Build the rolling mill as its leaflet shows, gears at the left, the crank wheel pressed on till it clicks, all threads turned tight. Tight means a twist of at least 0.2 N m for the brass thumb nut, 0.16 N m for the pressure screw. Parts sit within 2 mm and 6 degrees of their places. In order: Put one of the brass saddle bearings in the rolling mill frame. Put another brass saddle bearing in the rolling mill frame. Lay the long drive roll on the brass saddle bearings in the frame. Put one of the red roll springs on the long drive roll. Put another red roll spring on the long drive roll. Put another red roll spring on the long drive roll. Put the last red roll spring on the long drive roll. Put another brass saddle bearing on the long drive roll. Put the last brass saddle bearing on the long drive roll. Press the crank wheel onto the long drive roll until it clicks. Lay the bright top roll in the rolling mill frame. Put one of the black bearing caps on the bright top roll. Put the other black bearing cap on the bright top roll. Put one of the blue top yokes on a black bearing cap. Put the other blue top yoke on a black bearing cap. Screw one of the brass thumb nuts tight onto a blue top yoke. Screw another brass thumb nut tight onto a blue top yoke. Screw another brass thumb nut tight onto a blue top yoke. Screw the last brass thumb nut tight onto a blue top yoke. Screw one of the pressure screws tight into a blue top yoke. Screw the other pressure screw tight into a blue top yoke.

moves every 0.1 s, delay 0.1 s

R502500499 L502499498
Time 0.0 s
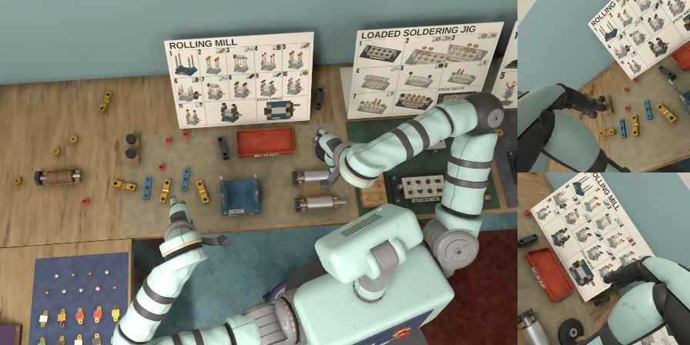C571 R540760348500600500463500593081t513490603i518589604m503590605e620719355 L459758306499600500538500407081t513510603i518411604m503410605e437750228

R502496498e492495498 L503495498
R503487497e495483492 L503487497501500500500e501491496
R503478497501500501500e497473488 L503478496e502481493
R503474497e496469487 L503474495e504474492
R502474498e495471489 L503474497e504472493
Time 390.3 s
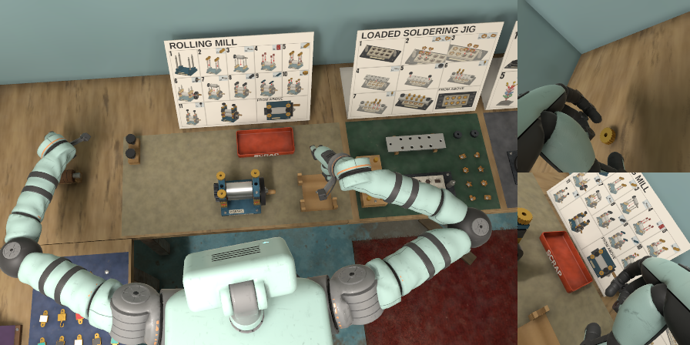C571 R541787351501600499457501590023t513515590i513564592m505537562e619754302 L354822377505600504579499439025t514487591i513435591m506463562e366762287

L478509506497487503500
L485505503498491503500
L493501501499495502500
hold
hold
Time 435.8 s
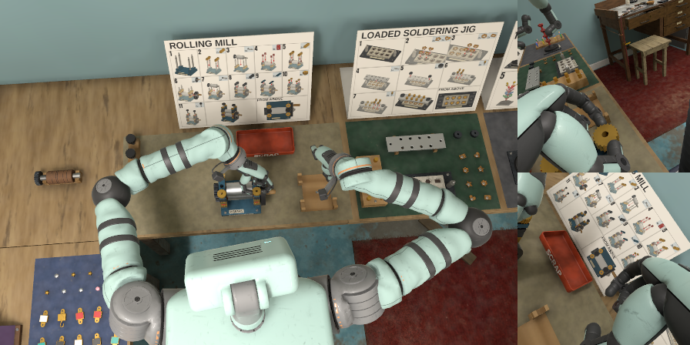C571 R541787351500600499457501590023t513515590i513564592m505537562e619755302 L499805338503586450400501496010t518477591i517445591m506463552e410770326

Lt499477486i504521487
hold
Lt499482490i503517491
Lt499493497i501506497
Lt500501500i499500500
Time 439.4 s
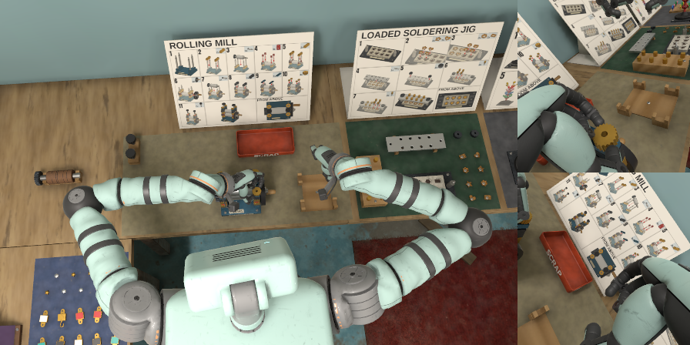C571 R541787351500600499457501590023t513515590i513564592m505537562e619754302 L499804338543586473447500415015t514480591i514442592m505463562e394768319

Lt500498500i500500499
Lt500497500i500499500
Lt500497499i501505498
Lt501489495i503515494m500500498
Lt502481491i504521488m500500497
Lt502480489i504522486
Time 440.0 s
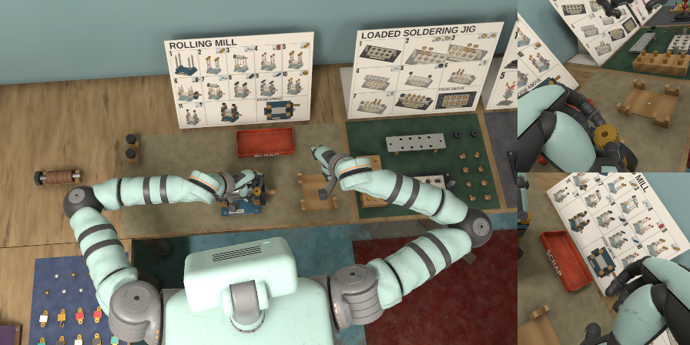C571 R541787351500600499457501590023t513515590i513564592m505537562e619754302 L499805338543586473447500415011t515477590i515445592m505463561e395768319

L500498498501501500500t502478488i504523485m500500497
L500499498501507500500
L500499498500513500500m500500497
L500499498500516500500
L500499498500517500500
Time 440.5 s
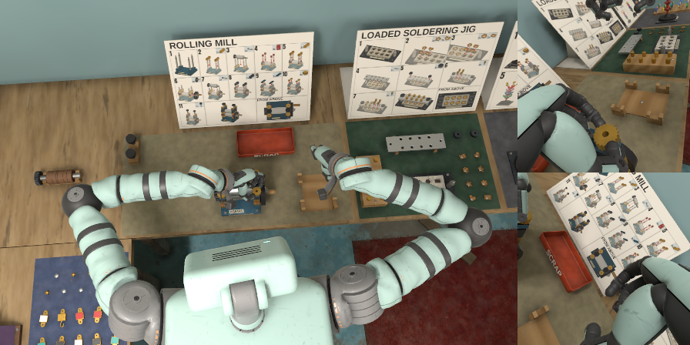C571 R541787351501600499457501590023t513515590i513564592m505537562e619754302 L499804338539587468437500423010t516477591i514445592m505463557e394766319

L501499498500517500500i505523486m500500498
L501498497500517500500
L501498496500517500500
L501498496500518500500t497478486i505522487m500500498
L501498496500518500500
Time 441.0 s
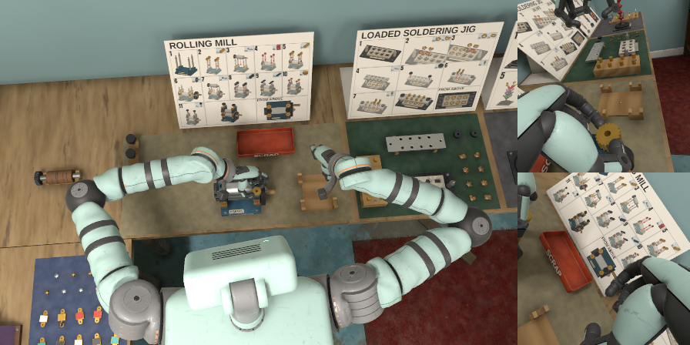C571 R541787351501600499457501590023t513515590i513564592m505537562e619754302 L499805338527587458416500445010t519477592i514445591m505463555e397764321

L501498496500518500500
L500498497500517500500
L500498497500516500500
L499498497500511500500
hold
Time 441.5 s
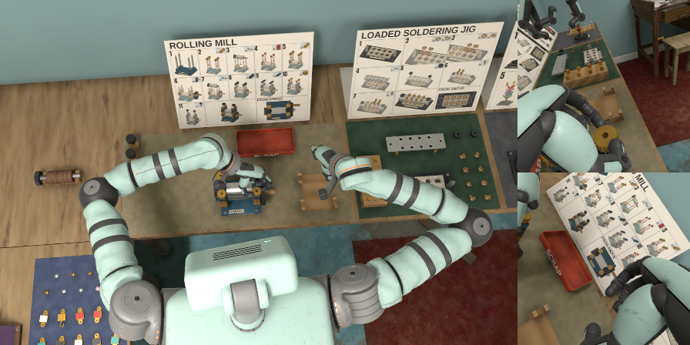C571 R541787351500600499457501590023t513515590i513564592m505537562e619754302 L499805338514586452404500472010t519477592i515446591m505463553e403767324

hold
L499498498500508500500t496478485m500499499
L499498498500515500500
L498498499500517500500
L499498501500516500500
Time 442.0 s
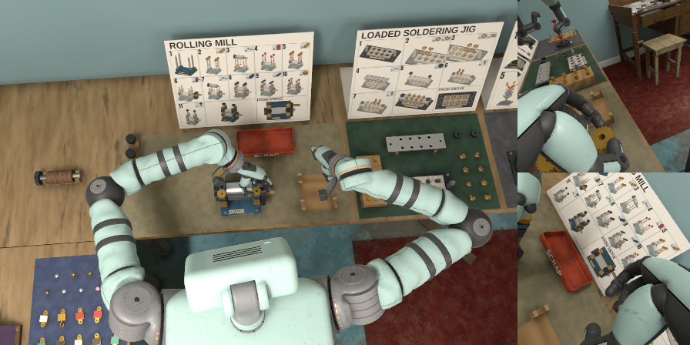C571 R541787350500600499457501590023t513515590i513564592m505537562e619754302 L499804337507586450401501487009t518475591i515446591m505462552e407768325

L499498502500510501500
L498499502500504501500
L498499501
Lt495481487i505522486
Lt498485491i504517490
Lt498495497i501507497
Lt500501500i500499500
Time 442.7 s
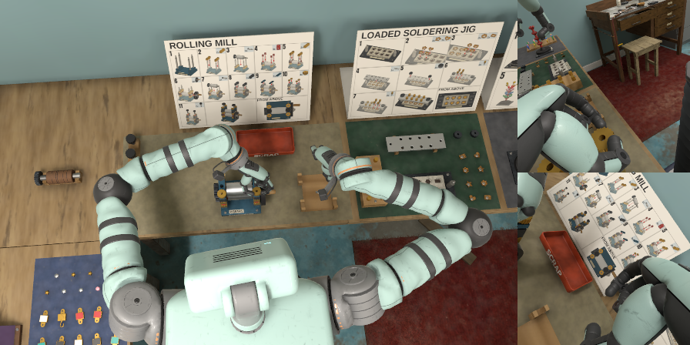C571 R541787351500600499457501590023t513515590i513564592m505537562e619754302 L499804337500586450400500499007t521474590i515446592m505462552e411768327

Lt499502501
Lt499503501i500498500
Lt499503500i500498499
Lt497507500i499494499m500500502
Lt495511500i499490499m500501505
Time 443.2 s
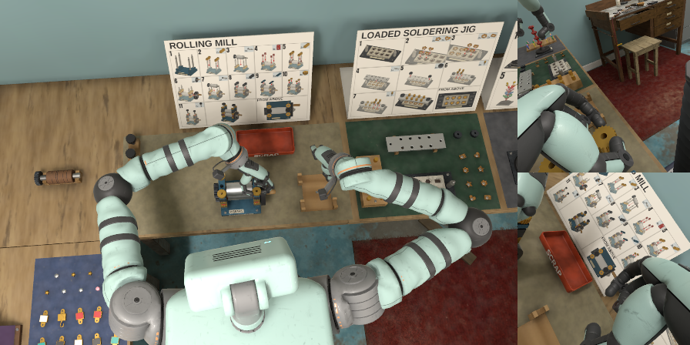C571 R541787351500600499457501590023t513515590i513564592m505537562e619754302 L499804337500586450400500499012t521477591i514444592m505462552e411768327

Lt493510500i499493500
Lt495504500m500500505
Lm500500505
Li500501500
Lm500501503
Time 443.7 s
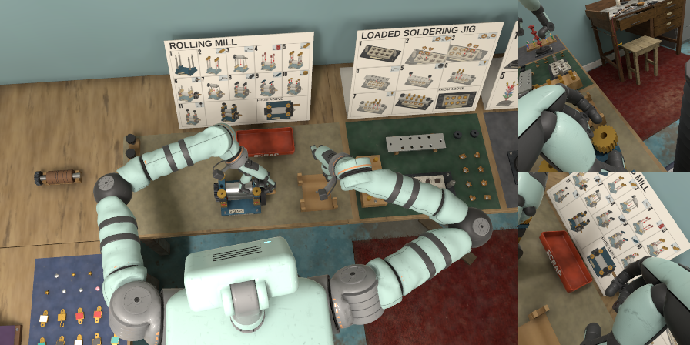C571 R541787351500600499457501590023t513515590i513564592m505537562e619754302 L499804337500586450400500499024t514486591i513436591m505463560e411768327

hold
Lm500500501
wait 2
L499486501
L498475503501500500500
L491478505502499500500
L483487508502497500500t499503500i499497500
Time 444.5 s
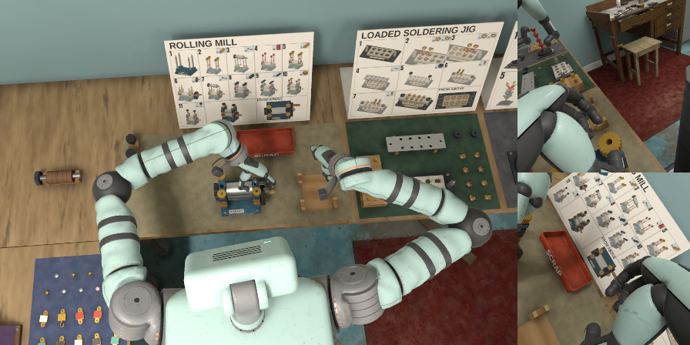C571 R541787351500600499457501590023t513515590i513564592m505537562e619754302 L499799338500587450400500499023t514485591i513437591m505463562e411765327

L471495513504495500500t499504500i500496500
L461500518506494500500
L455502521507493501500i500498500
L454503522507492501500
L454503522507492501500
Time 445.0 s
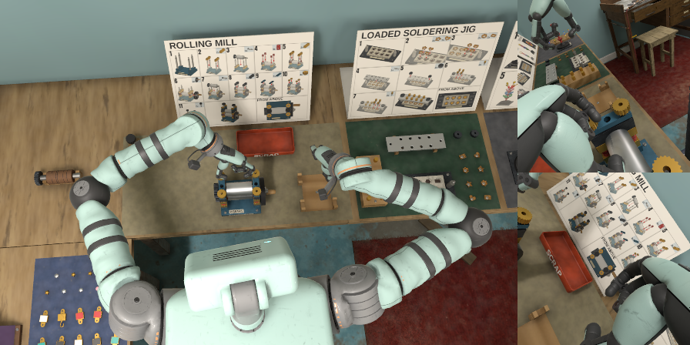C571 R541787351500600499457501590023t513515590i513564592m505537562e619754302 L482797347504591458401500489028t513489591i513433591m505463562e398762322

L454504522507492501500
L454506522507492502500
L455508522507492502500
L455509521507492502500e484498486
L455509521507492503500
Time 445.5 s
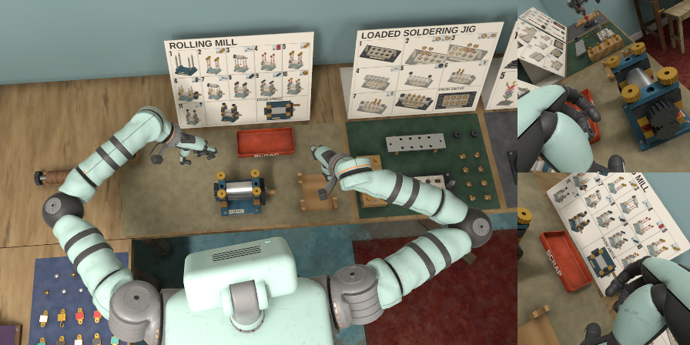C571 R541787351500600499457501590023t513515590i513564592m505537562e619754302 L457801360508596472404500474029t513489591i513433591m505463562e384763312

L456509522507492503500
L456510522506493503500
L455509522506492504500
L456509522507492504500
L456509522507492504500
